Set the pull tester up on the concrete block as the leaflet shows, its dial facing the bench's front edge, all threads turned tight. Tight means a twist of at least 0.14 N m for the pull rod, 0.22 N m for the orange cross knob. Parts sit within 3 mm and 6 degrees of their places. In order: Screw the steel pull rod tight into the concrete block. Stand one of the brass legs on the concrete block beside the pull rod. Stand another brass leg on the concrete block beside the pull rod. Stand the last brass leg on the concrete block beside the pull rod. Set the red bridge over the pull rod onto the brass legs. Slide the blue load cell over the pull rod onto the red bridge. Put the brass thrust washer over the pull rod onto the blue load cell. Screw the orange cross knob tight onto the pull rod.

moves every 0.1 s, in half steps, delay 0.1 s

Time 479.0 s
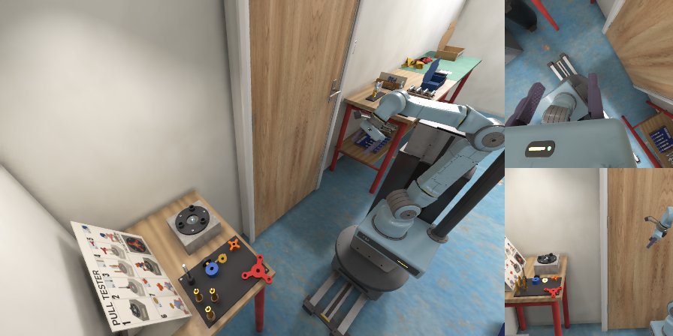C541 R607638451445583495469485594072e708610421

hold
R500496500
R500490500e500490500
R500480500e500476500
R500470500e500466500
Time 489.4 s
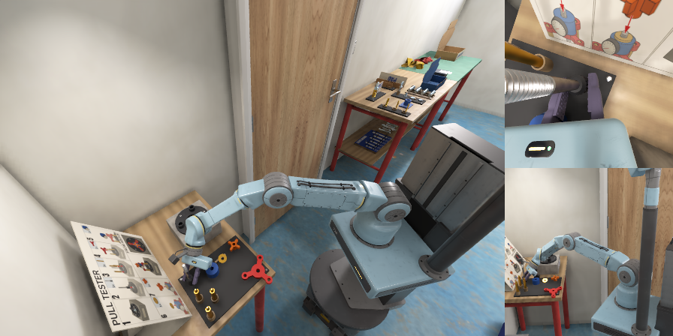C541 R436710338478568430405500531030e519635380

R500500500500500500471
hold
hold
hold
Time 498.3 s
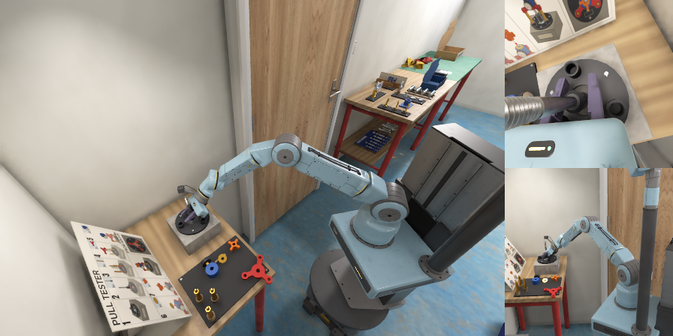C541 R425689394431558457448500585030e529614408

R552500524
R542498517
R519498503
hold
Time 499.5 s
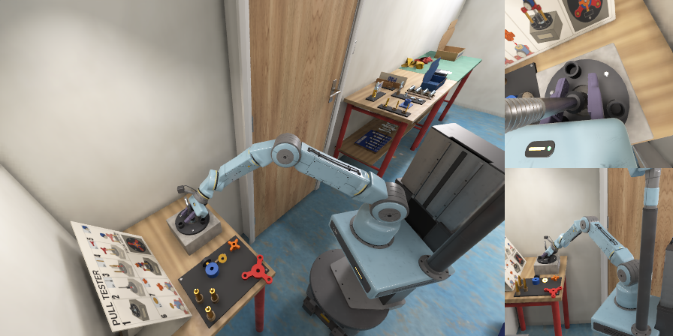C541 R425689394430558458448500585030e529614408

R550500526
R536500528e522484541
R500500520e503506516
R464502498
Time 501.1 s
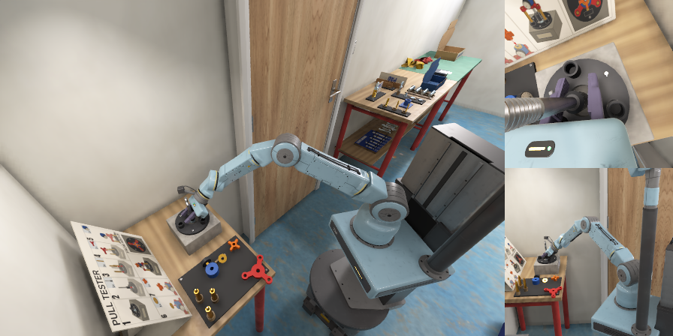C541 R425690394431558457448500585030e529615409

R550500526
R534500529
R500500520
R465502495
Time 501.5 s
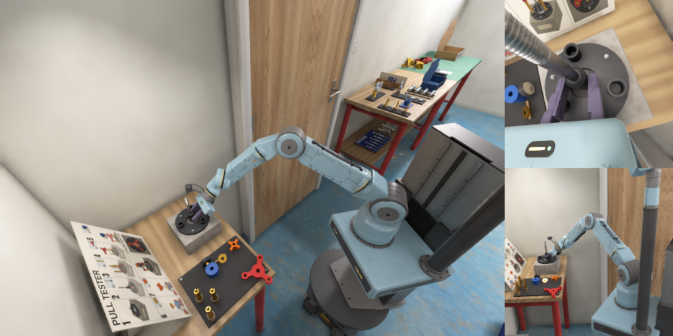C541 R432689398430558458448500585030e532611414

R450502474
R466500471
R498500479
R526500500
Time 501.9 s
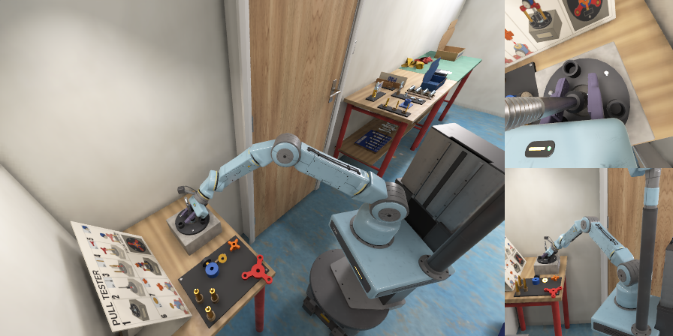C541 R425690394430558457448500585030e529615409

R538500516
R528496514
R507492506
R498492501
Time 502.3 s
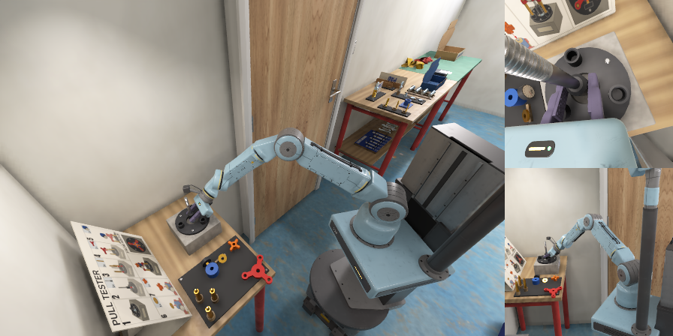C541 R430689396430558458448500585030e532612412

R498494501
hold
hold
hold
R500500500500500500470
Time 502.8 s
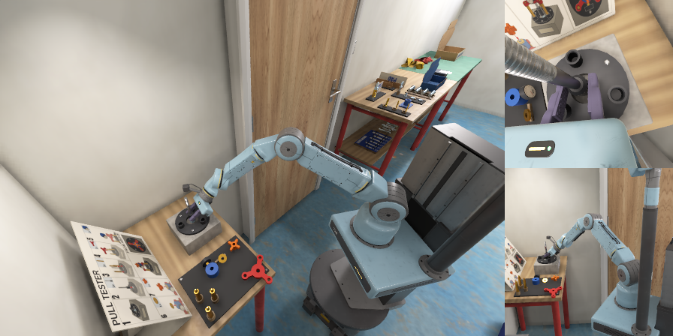C541 R430688396430558458448500585030e532611412

hold
hold
R499500503
R499500503501504502500
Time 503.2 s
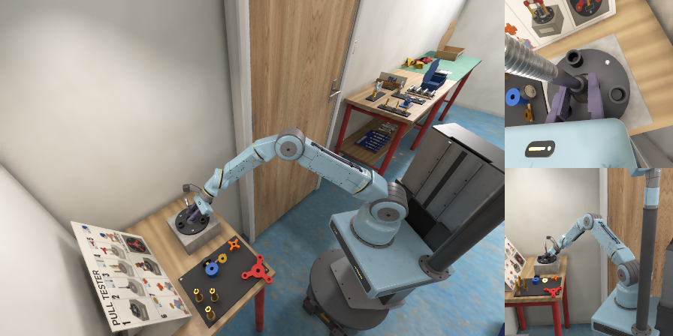C541 R430688396430558457448500585025e532611412

R502500504500512500500
R502500506500518500500
R502500506500520500500e510496524
R502498506500520500500
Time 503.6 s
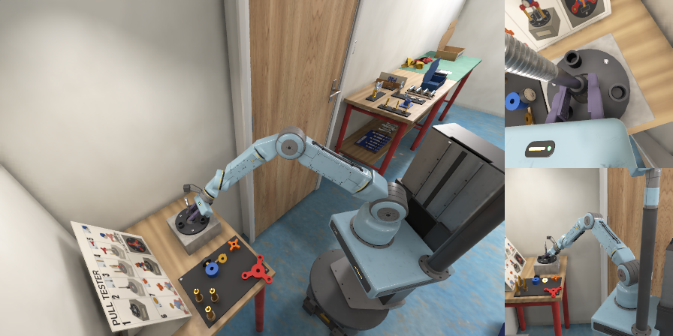C541 R430688396427557464456500590025e533610415

R502498506500520500500e507492506
R503500503500522500500
R503502503499524498500e491472434
R503502503499526498500
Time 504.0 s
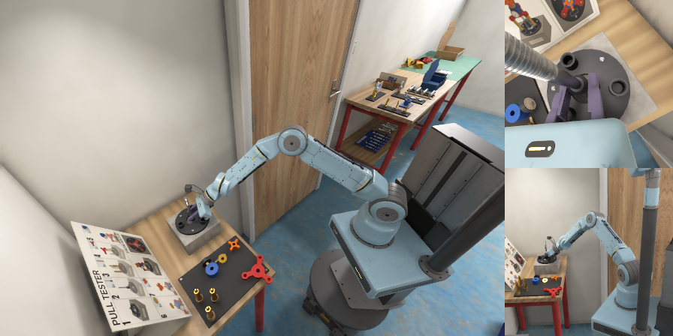C541 R431688397422557475470500595026e533607410

R502500504500524500500
R502500504500522500500
R502500504500516500500
hold
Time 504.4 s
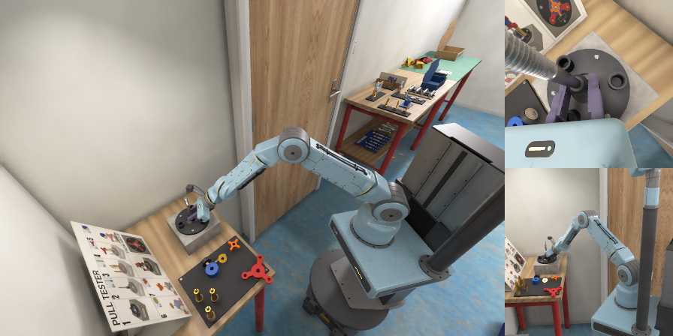C541 R431688398419557486483500599026e532604398

R501500502500504500500
hold
hold
R499500503500500500510
